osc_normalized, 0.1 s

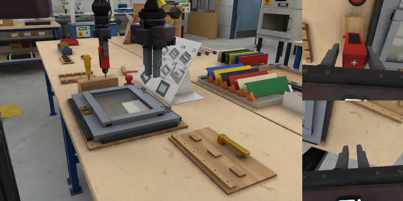R 347 -241 267, 0 1 -100, 42 -91 0, 17. L 394 404 194, 0 0 -100, 2 -100 0, 58. Base. Camera 61 -838 452, 40 84 -37, 90 -43 0

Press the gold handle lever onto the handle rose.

[0.000, 0.000, 0.000, 0.000, 0.000, 0.000, 0.69, 0.000, -0.008, 0.139, 0.000, 0.000, 0.000, -0.05, 0.000, 0.000, 0.000]
